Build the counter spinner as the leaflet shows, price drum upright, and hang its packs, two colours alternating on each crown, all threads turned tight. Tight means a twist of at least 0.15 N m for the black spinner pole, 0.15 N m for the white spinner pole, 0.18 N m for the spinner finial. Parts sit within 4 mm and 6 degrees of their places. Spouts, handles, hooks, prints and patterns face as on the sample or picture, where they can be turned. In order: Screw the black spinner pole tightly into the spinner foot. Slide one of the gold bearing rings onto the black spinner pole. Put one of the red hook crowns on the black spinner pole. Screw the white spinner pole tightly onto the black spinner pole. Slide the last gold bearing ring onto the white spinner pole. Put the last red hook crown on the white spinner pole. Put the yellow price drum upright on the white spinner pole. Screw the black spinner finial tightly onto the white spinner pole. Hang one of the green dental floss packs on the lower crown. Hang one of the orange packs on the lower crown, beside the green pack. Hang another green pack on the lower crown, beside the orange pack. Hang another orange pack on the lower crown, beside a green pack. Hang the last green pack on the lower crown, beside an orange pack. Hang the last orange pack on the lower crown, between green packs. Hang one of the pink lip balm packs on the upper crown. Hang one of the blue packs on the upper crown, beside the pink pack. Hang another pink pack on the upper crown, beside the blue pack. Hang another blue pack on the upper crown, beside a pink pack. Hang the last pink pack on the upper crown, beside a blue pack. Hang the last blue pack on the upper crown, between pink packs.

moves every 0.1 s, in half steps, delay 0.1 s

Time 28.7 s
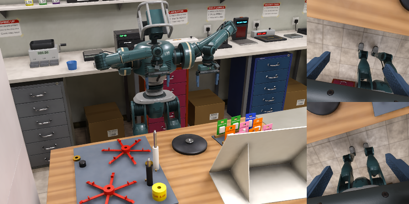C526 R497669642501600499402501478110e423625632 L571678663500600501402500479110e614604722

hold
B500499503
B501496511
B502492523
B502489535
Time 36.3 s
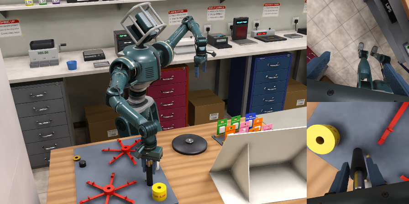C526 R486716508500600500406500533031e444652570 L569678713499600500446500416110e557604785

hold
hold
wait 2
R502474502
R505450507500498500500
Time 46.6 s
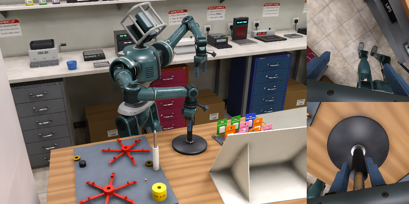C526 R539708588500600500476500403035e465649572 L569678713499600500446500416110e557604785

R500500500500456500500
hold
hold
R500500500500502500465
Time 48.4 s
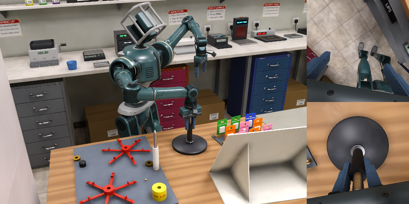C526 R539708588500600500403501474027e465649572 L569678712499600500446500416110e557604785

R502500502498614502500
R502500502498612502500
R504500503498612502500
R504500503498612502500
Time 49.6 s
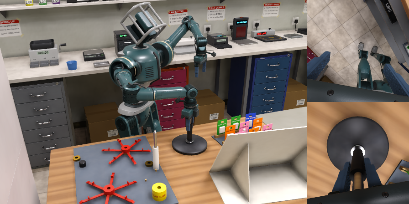C526 R538709588501600500553499585027e464649572 L569678713499600500446500416110e557604785

R504498499500612502500
R504498499500612502500e508496499
R502498498500614502500
R502498498500614502500
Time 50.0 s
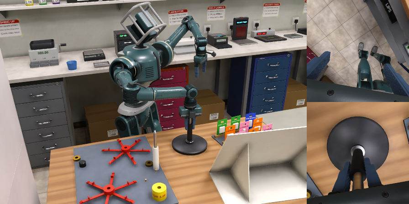C526 R539709589501600500600499507027e465649572 L569678713499600500446500416110e557604785

R502498498500614502500
R500498498500612502500
R500498498500602502500e506494499
R500498500500564502500
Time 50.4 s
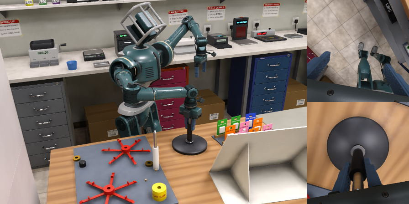C526 R539709589501600500572499431027e465649572 L569678713499600500446500416110e557604785

R500498500500524502500
R500498500500504502500
hold
R500498500500500502510
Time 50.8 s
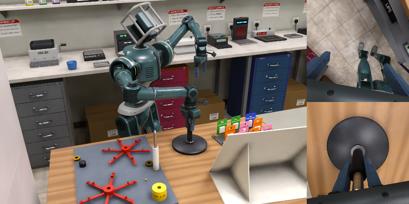C526 R539709588501600500550499413027e465648572 L569678713499600500446500416110e557604785

R500498500500500502508
hold
hold
R500500500500492502500
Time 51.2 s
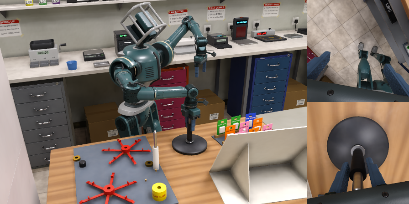C526 R539708588501600500549500413035e465648572 L569678713499600500446500416110e557604785

R500500500500454500500
R500500500502414500500
R498502500502394500500
R500500500500388500500
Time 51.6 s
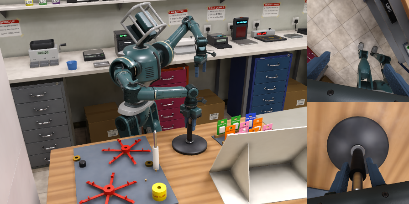C526 R539708588500600500575500433035e465648572 L569678713499600500446500416110e557604785

R500500500500388500500e500496498
R500500500500386500500
R500500500502386500500
R500500500502386500500
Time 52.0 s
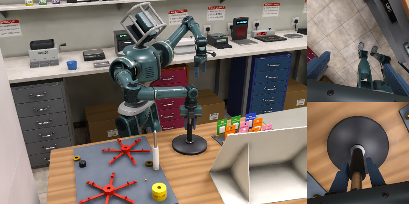C526 R539708588500600500600500510035e465648572 L569678713499600500446500416110e557604785

R500500500502388500500
R500500500500388500500e500496498
R500500500500388500500
R500500500502386500500
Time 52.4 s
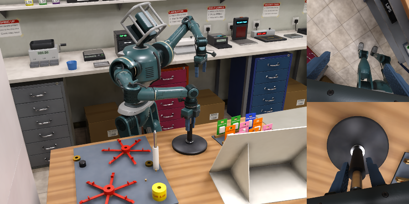C526 R539708588500600500560500580035e465648572 L569678713499600500446500416110e557604785

R500500500502388500500
R500500500502388500500
R500500500500386500500e498496498
R500500500500386500500
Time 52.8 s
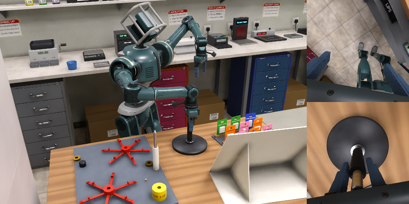C526 R539708588500600500480500598035e466649572 L569678713499600500446500416110e557604785

R500500500502388500500
R500500500502388500500
R500500500502386500500
R500500500502386500500e500496498
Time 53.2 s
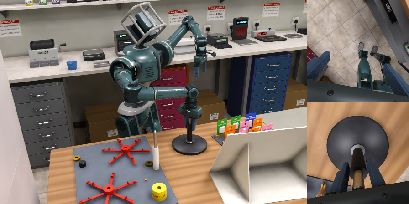C526 R539708588500600500420500560035e465649572 L569678713499600500446500416110e557604785

R500500500502386500500
R500500500502388500500
R500500500500388500500
R500500500500386500500
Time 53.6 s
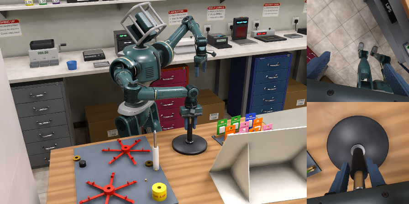C526 R539708588500600500402500480035e465648572 L569678713499600500446500416110e557604785

R500500500502386500500
R500500500502386500500e500496498
R500500500502390500500
R500500500500398500500
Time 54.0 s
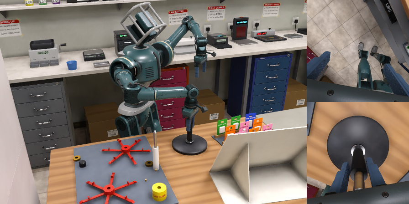C526 R539708588500600500459500409035e465648572 L569678713499600500446500416110e557604785

R500500500500436500500
R500500500500476500500
hold
R500500500500500500465
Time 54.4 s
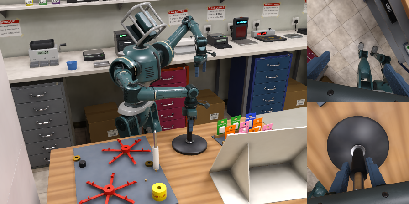C526 R539708588500600500506500400035e465648572 L569678713499600500446500416110e557604785

hold
hold
hold
R500500500500508500500
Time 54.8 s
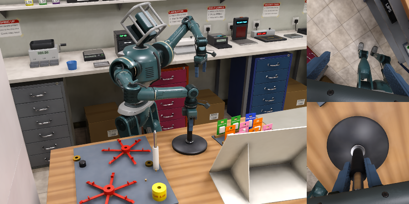C526 R539708588500600500506500400027e465648572 L569678713499600500446500416110e557604785

R500500500500544500500
R500500500500584500500
R500500502500606500500e500496498
R500500502498612500500
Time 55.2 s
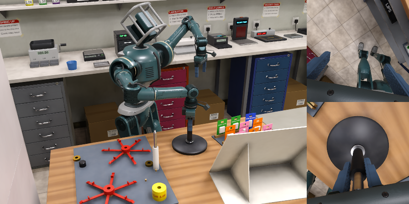C526 R539708588500600500475500403027e465649572 L569678713499600500446500416110e557604785

R500500502498612500500
R500500502498612500500
R500500502498614502500
R499500504498614502500e504496499
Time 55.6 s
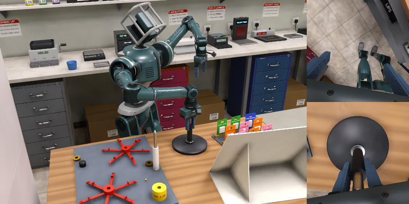C526 R539708588500600501412501453027e465649572 L569678712499600500446500416110e557604785

R501500504498612502500
R501500504498612502500
R501500504498612502500
R503500505497612504500
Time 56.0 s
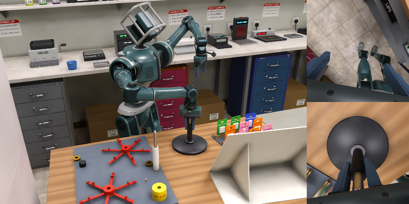C526 R539708588501600501406501534027e464649572 L569678712499600500446500416110e557604785

R504500503497612504500e508494501
R504500503497614504500
R504498503497614504500
R504498503499612504500
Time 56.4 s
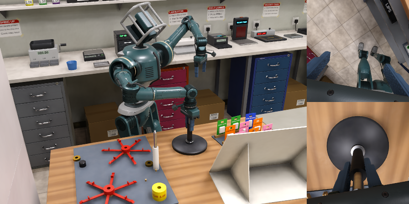C526 R538709588501600501463500593027e464648572 L569678713499600500446500416110e557604785

R504498501499612504500
R504498501499612504500e510496501
R504498501499614504500
R504498501499614504500
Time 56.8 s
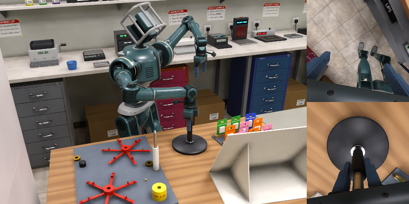C526 R538709588502600500534499594027e464649572 L569678713499600500446500416110e557604785

R504498499499614504500
R504498499500614502500e508496501
R504498499500612502500
R502498498500614502500
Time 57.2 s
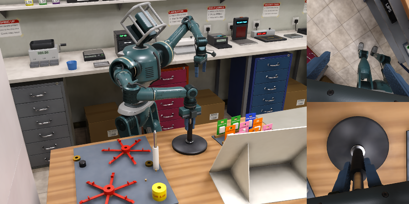C526 R539709589501600500596499528027e465649572 L569678713499600500446500416110e557604785

R502498498500614502500
R502498498500614502500e504496499
R500498498500610502500
R500498498500602502500
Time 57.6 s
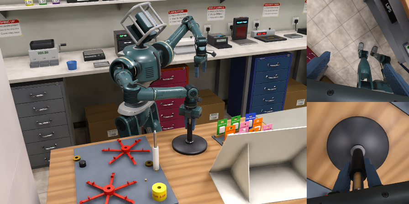C526 R539709589501600500585499448027e465649572 L569678713499600500446500416110e557604785

R500498498500564500500
R500498500500524500500
hold
hold
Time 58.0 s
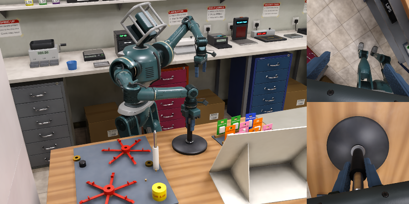C526 R539709588501600500551499414027e465649572 L569678713499600500446500416110e557604785

hold
hold
R500496500
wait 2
R500496500500500500510
R500496500500500500508
hold
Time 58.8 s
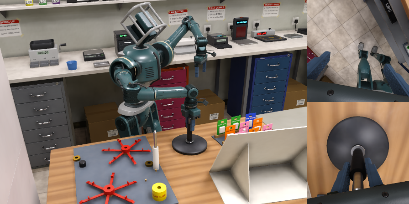C526 R539708588501600500550499414034e465649572 L569678713499600500446500416110e557604785

hold
R498502500502476502500
R498500500502432502500
R500500500502402500500e500496498
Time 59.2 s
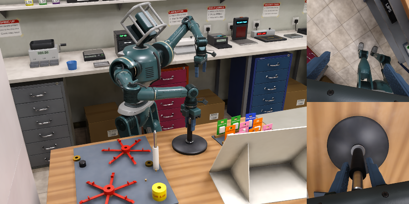C526 R539708588500600500556500417035e465648572 L569678713499600500446500416110e557604785

R500500500500388500500
R500500500500388500500
R500500502502386500500
R500500500502386500500
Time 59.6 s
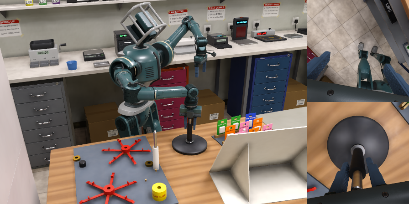C526 R539708588500600500600500490035e465648572 L569678713499600500446500416110e557604785

R500500500502388500500e500498498
R500500500500388500500
R500500500500386498500
R500500500502388500500
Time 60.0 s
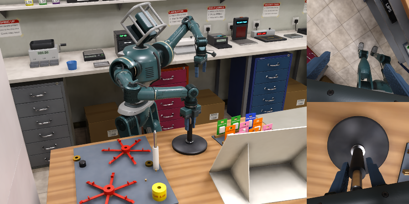C526 R539708588500600500574500567035e465648572 L569678713499600500446500416110e557604785

R500500500502388500500e502498498
R502500500502386500500
R500500500500386500500
R500500500500386500500
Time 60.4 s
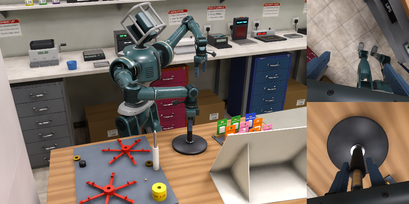C526 R539708588500600500499500600035e465648572 L569678713499600500446500416110e557604785

R500500500502388500500e500496498
R500500500502388500500
R500500500502388500500
R500500500502386500500
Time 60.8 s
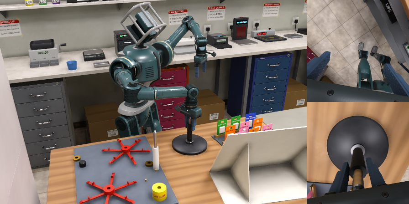C526 R539708588500600500426500567035e465648572 L569678713499600500446500416110e557604785

R500500500502386500500
R500500500500388500500
R500500500500388500500e500496498
R500500500502386500500
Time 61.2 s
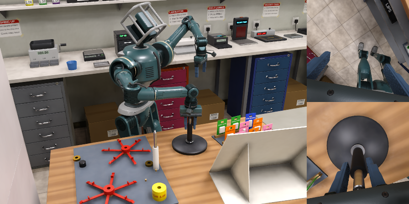C526 R539708588500600500401500490035e465649572 L569678713499600500446500416110e557604785

R500500500502388500500
R500500500502386500500
R500500500502386500500
R500500500500388500500e500496498
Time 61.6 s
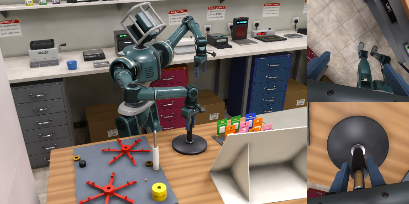C526 R539708588500600500433500426035e465649572 L569678713499600500446500416110e557604785

R500500500500390500500
R500500500500414500500
R500500500502458500500
R500500500500488500500
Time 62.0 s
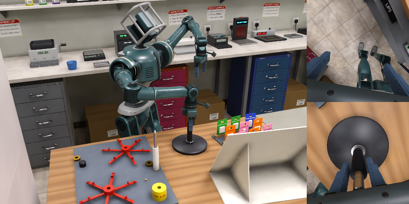C526 R539708589500600500506500400035e465648572 L569678713499600500446500416110e557604785

hold
R500500500500500500465
R500500500
hold
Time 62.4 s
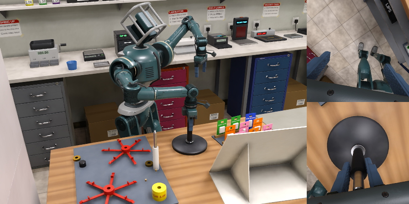C526 R539708588500600500508500400028e465648572 L569678713499600500446500416110e557604785

hold
R500500502500524500500
R500500500500566500500
R500500502500598500500e500496498
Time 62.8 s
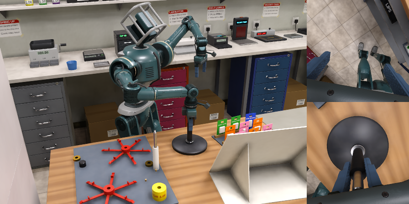C526 R539708588500600500495500400027e465648572 L569678713499600500446500416110e557604785

R500500502498610500500
R500500502498612500500
R500500502498612500500
R500500502498614502500
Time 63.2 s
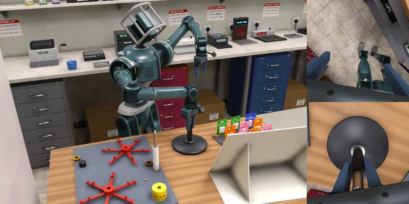C526 R539708588500600501424501435027e465648572 L569678712499600500446500416110e557604785

R500500502498614502500e504496499
R501500504498612502500
R501500504498612502500
R501500504498612502500
